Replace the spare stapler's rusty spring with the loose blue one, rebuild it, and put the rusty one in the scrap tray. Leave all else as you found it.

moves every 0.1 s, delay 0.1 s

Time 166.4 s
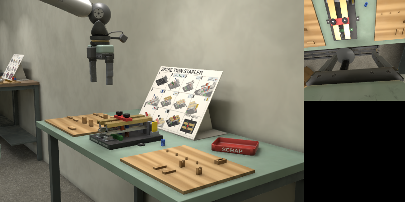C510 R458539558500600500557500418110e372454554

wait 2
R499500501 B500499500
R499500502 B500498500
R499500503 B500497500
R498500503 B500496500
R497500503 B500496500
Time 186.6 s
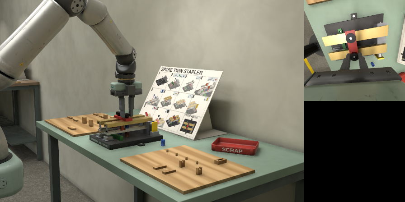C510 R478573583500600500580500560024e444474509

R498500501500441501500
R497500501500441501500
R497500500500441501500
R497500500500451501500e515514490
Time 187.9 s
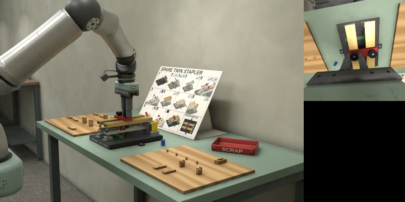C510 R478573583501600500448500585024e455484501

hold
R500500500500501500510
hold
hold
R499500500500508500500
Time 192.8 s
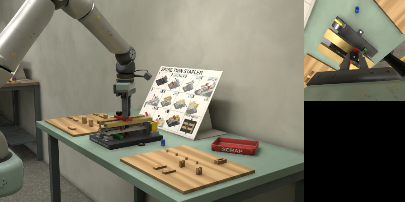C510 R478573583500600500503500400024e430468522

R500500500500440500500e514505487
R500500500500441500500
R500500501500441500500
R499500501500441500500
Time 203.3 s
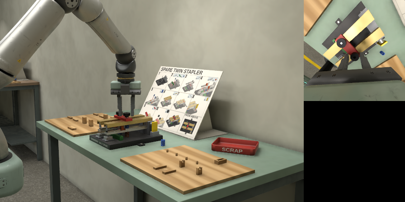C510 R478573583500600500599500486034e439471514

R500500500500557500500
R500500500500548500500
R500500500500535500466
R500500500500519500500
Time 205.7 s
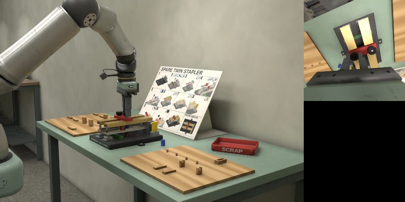C510 R478572583501600500454500589024e454482501

hold
hold
R498493499
R498487499500502501500
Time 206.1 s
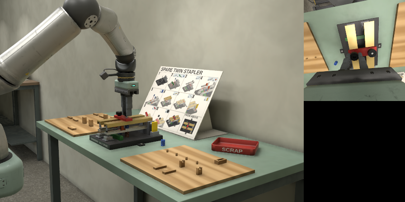C510 R478572583501600500448500586024e454482501

R501485494499509501500
R506489489499518500500
R511498482500531500500
R513505476500542500500
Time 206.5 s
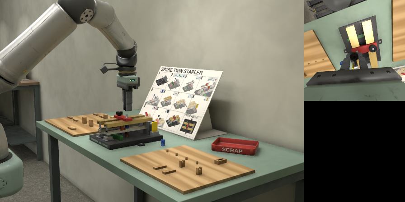C510 R480566580500600500466500594024e451479499

R515509472500547500500e491490490
R515510472500548500500
R516510472500548500500
R516509472500548500500
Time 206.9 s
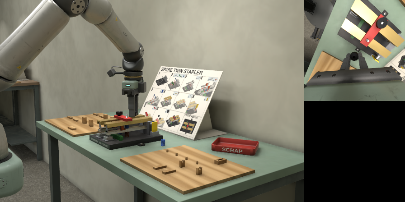C510 R487571566500600500545500590024e446474495

R515509472500548500500
R515509472500548500500
R515510472499548500500
R515509472499548500500
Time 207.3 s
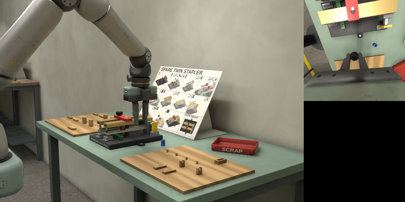C510 R493575555500600500590500544024e443471495

R515510473500547500500e498498498
R515510473500547500500e500499498
R516510472500547500500
R515510475500544499500
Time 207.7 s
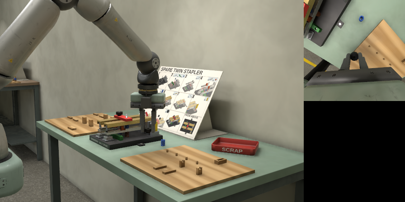C510 R500579543500600500596501474024e442470494

R511512480499534499500
R507516487500522500500
R503517494500512500500
R501516497500505500500
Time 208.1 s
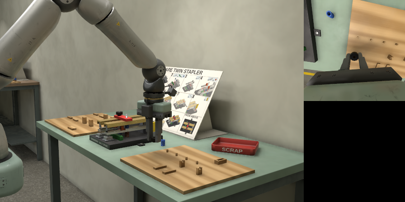C510 R504585535500600500575500434024e444471496

R500510499
R500505500
hold
hold
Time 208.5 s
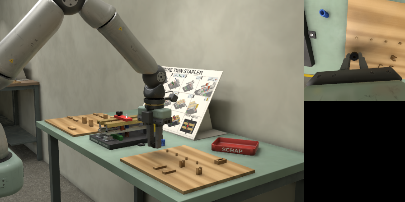C510 R504589535500600500573500432024e446473496

R500500500
hold
R500501500
R501505500
R501509500
R501510500
R501508500
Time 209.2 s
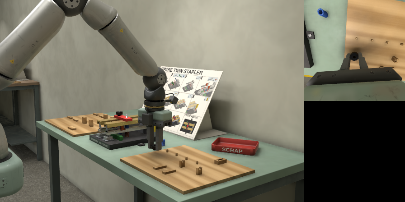C510 R505592535500600500573500432024e448475497

R501507500
R500507500
hold
R500501500
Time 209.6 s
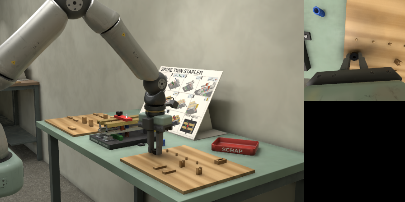C510 R505595535500600500574500432024e449476497

hold
hold
R500500500500500500514
hold
hold
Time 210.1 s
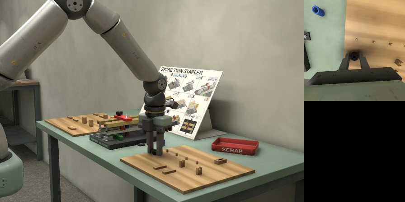C510 R505595535500600500574500432038e449476497

hold
R500497500500501500500
R500491500
R499483502500503500500
R497477505500507500500
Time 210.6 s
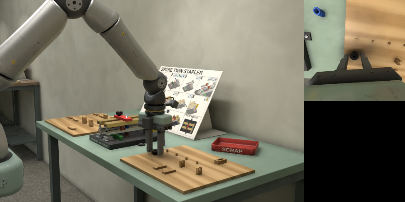C510 R505593535500600500573500431038e447474497

R493476513500517500500
R488480521500529500500e485489513
R483483529500538500500
R481486532500544500500
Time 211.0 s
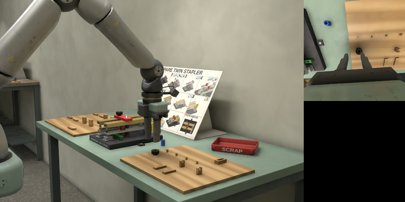C510 R501583542500600500546500411038e440469503

R480487534500547500500
R480488534500548500500
R480487534500548500500
R480487535500548500500
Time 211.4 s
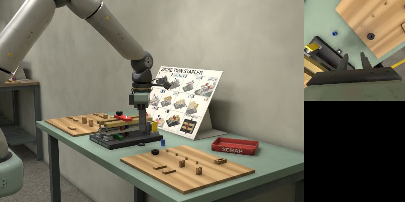C510 R492577557500600500477500403038e431466514

R480488535501548500500
R480488534501548500500
R480487533500548500500e485499517
R480487534500547500500
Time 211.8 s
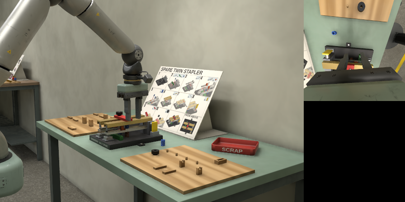C510 R484572570500600500423500436038e425465521

R480488534500547500500
R480488535500548500500
R482490532500545500500
R484492528500539500500
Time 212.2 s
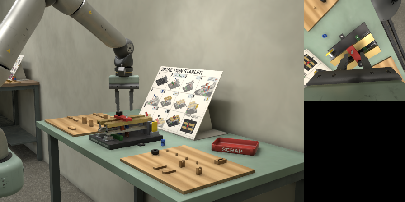C510 R474566587500600500401500511038e417465532

R488498520500528500500
R494506510500515500500
R499509504501506500500
R500507501
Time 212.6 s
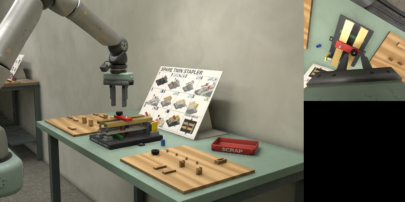C510 R470566594500600499410500544038e415467535

R499503500500500500500
R500501500
hold
hold
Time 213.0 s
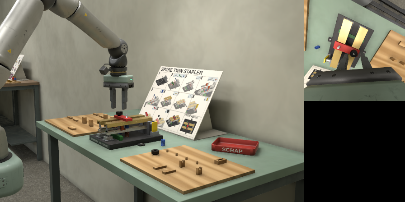C510 R470568594500600500411500546038e415467536

hold
R500506500
R500512499
R500515499
R499513499
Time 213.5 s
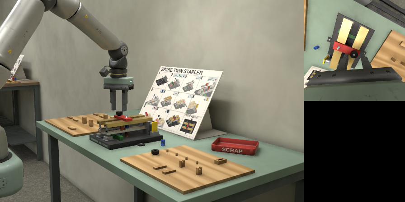C510 R470570594500600500411500546038e415468537

R499508500
R500502500
hold
R500500500500500500462
